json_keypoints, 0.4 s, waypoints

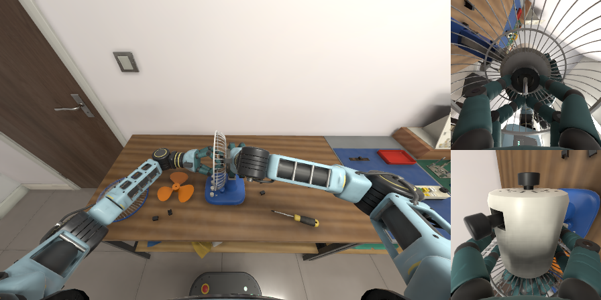R 498 -34 236, 65 14 -75, -76 1 -66, 81, tips 19 -46 131, 19 51 131, -19 51 131, -19 -47 132. L 485 22 238, -9 -99 4, 48 -1 88, 34, tips 19 24 131, 19 -26 131, -19 -7 126, -19 7 126. Base. Head 0 47. Camera 135 2 681, 68 0 -73, 0 -100 0
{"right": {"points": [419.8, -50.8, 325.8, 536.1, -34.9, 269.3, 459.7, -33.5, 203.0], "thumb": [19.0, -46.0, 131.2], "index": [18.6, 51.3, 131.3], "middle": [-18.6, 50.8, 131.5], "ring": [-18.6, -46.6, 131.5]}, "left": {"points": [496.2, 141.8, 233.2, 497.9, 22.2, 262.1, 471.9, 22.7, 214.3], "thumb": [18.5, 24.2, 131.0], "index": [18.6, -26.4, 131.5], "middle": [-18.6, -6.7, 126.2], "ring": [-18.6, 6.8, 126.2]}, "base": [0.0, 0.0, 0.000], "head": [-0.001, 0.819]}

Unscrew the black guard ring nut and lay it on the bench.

{"right": {"points": [419.1, -51.4, 327.2, 529.7, -35.6, 265.9, 464.6, -34.7, 209.3], "thumb": [18.9, -8.0, 124.3], "index": [17.6, -9.7, 113.3], "middle": [-19.6, -12.2, 113.4], "ring": [-19.6, 12.4, 112.5]}, "left": {"points": [501.8, 142.9, 236.7, 518.7, 23.1, 248.9, 479.4, 23.7, 245.9], "thumb": [18.5, 9.3, 127.0], "index": [16.6, -1.5, 122.5], "middle": [-18.6, -3.9, 124.0], "ring": [-18.6, 3.0, 124.0]}, "base": [0.0, -0.1, 0.000]}
